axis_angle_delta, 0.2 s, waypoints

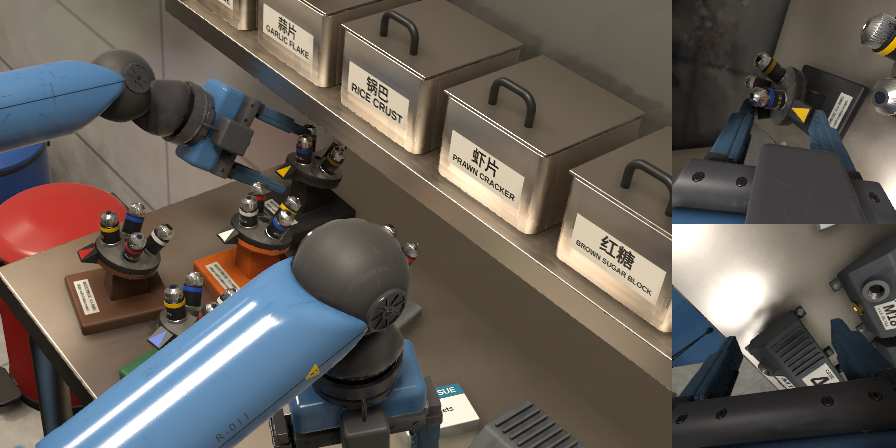R 493 -208 112, 16 6 -99, 89 -44 12, 94. L 728 220 81, 80 -23 -55, -59 -15 -79, 60. Camera 115 -607 763, 52 61 -60, 79 -61 6

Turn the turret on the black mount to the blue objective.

right position: 0.0 0.0 0.0
left position: -0.2 0.3 0.1; rotation: 0.08 -0.79 -0.61 0.1
